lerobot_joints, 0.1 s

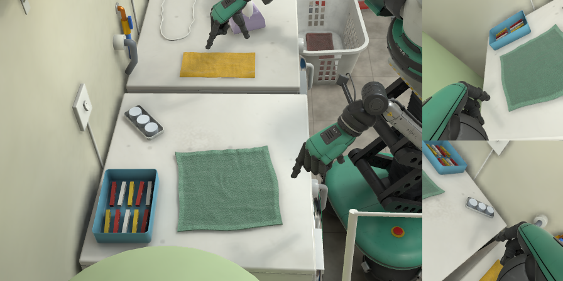R joints 83 46 -43 104 56 -99 40, 579 -210 191, 0 0 -100, 100 0 0, 72, tips 15 -12 123, 16 105 124, 6 44 78, -10 39 70, -22 39 63. L joints 64 57 -24 113 58 -97 33, 537 287 167, 0 0 -100, -100 0 0, 72, tips 15 12 123, 15 -106 124, 6 -44 74, -10 -40 67, -21 -39 59. Torso joints 187. Camera 965 990 1166, -17 -65 -74, -95 32 -7
{"right_j1.pos": 82.8, "right_j2.pos": 45.6, "right_j3.pos": -43.1, "right_j4.pos": 103.7, "right_j5.pos": 55.7, "right_j6.pos": -98.5, "right_j7.pos": 39.9, "right_grip.pos": 75, "right_thumb_x.pos": 15.1, "right_thumb_y.pos": -12.2, "right_thumb_z.pos": 123.0, "right_index_x.pos": 15.6, "right_index_y.pos": 105.3, "right_index_z.pos": 123.9, "right_middle_x.pos": 5.9, "right_middle_y.pos": 43.7, "right_middle_z.pos": 78.2, "right_ring_x.pos": -10.0, "right_ring_y.pos": 39.4, "right_ring_z.pos": 70.3, "right_little_x.pos": -21.8, "right_little_y.pos": 39.1, "right_little_z.pos": 63.0, "left_j1.pos": 63.6, "left_j2.pos": 56.6, "left_j3.pos": -24.1, "left_j4.pos": 113.4, "left_j5.pos": 58.2, "left_j6.pos": -97.5, "left_j7.pos": 32.9, "left_grip.pos": 75, "left_thumb_x.pos": 15.2, "left_thumb_y.pos": 12.3, "left_thumb_z.pos": 123.0, "left_index_x.pos": 15.5, "left_index_y.pos": -105.5, "left_index_z.pos": 123.8, "left_middle_x.pos": 6.1, "left_middle_y.pos": -43.8, "left_middle_z.pos": 74.3, "left_ring_x.pos": -9.7, "left_ring_y.pos": -39.7, "left_ring_z.pos": 66.6, "left_little_x.pos": -20.9, "left_little_y.pos": -38.6, "left_little_z.pos": 59.3, "t1.pos": 187.0}

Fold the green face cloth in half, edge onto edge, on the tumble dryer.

{"right_j1.pos": 82.8, "right_j2.pos": 45.1, "right_j3.pos": -43.4, "right_j4.pos": 103.8, "right_j5.pos": 55.3, "right_j6.pos": -98.6, "right_j7.pos": 40.4, "right_grip.pos": 69, "right_thumb_x.pos": 15.1, "right_thumb_y.pos": -6.2, "right_thumb_z.pos": 124.0, "right_index_x.pos": 15.6, "right_index_y.pos": 99.3, "right_index_z.pos": 124.9, "right_middle_x.pos": 5.9, "right_middle_y.pos": 43.8, "right_middle_z.pos": 74.3, "right_ring_x.pos": -10.1, "right_ring_y.pos": 40.5, "right_ring_z.pos": 65.8, "right_little_x.pos": -21.4, "right_little_y.pos": 39.2, "right_little_z.pos": 60.2, "left_j1.pos": 63.6, "left_j2.pos": 56.3, "left_j3.pos": -24.3, "left_j4.pos": 112.8, "left_j5.pos": 58.1, "left_j6.pos": -97.1, "left_j7.pos": 32.2, "left_grip.pos": 70, "left_thumb_x.pos": 15.2, "left_thumb_y.pos": 6.3, "left_thumb_z.pos": 124.0, "left_index_x.pos": 15.5, "left_index_y.pos": -100.5, "left_index_z.pos": 124.8, "left_middle_x.pos": 6.1, "left_middle_y.pos": -43.8, "left_middle_z.pos": 74.2, "left_ring_x.pos": -9.8, "left_ring_y.pos": -39.7, "left_ring_z.pos": 66.3, "left_little_x.pos": -20.6, "left_little_y.pos": -38.6, "left_little_z.pos": 59.3, "t1.pos": 187.0}
